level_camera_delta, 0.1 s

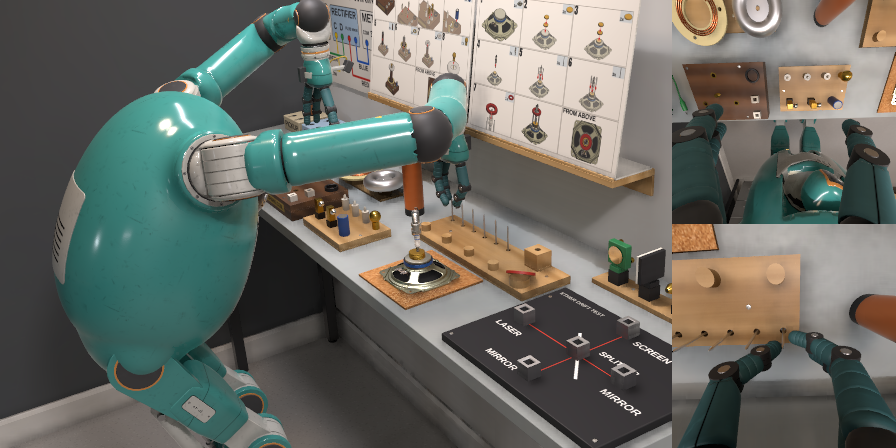R 184 644 1593, -1 100 0, -46 0 89, 19, tips 0 -11 146, 12 13 147, -12 36 149. L -78 484 1701, -1 100 0, 37 0 -93, 126, tips 0 75 145, 12 -74 147, -12 -74 147. Base. Camera 1527, -4 39 92, 99 10 0

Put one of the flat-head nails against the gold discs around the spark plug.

R500501500500500500501t500500500i500500500m500503500 L500500500
